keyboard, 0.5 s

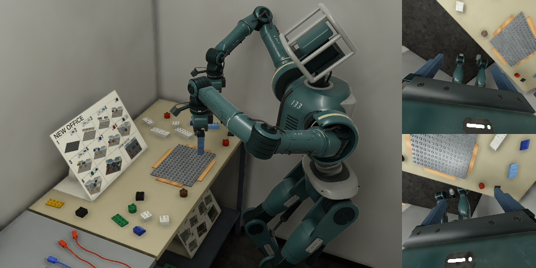R 62 851 1633, 0 100 0, -10 0 100, 110. L 0 806 1259, 0 100 0, -10 0 100, 110. Base. Camera 1103, 0 52 85, 100 -1 0

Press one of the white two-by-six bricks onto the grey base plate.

B 60 -52 8.9
